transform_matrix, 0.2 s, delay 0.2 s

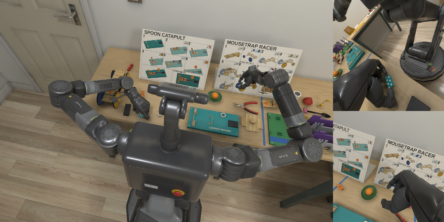R 517 -279 209, 0 41 -91, 100 0 0, 19, tips 15 23 124, 15 71 126, 6 43 74, -10 41 66, -22 40 59. L 343 213 2, -1 0 -100, 44 90 0, 27, tips 16 -18 106, 16 -77 107, 6 -44 74, -10 -40 66, -22 -39 59. Base. Camera -267 -39 1023, 55 10 -83, 21 -98 2
right matrix: -0.002 1.000 -0.001 0.517 0.913 0.002 0.408 -0.279 0.408 0.000 -0.913 0.209; gripper: 0.019; thumb: 0.015 0.023 0.124; index: 0.015 0.071 0.126; middle: 0.006 0.043 0.074; ring: -0.010 0.041 0.066; little: -0.022 0.040 0.059
left matrix: -0.899 0.437 -0.005 0.343 0.438 0.899 -0.002 0.213 0.004 -0.004 -1.000 0.002; gripper: 0.027; thumb: 0.016 -0.018 0.106; index: 0.016 -0.077 0.107; middle: 0.006 -0.044 0.074; ring: -0.010 -0.040 0.066; little: -0.022 -0.039 0.059
base: 0.000 0.000 0.000

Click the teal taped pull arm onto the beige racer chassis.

right matrix: -0.001 1.000 -0.003 0.517 0.913 0.002 0.407 -0.279 0.407 -0.002 -0.913 0.208; middle: 0.006 0.043 0.073; little: -0.021 0.040 0.058
left matrix: -0.899 0.438 -0.004 0.343 0.438 0.899 -0.001 0.212 0.003 -0.002 -1.000 -0.005; gripper: 0.023; thumb: 0.017 -0.023 0.106; index: 0.017 -0.071 0.108; ring: -0.010 -0.040 0.065; little: -0.021 -0.039 0.059
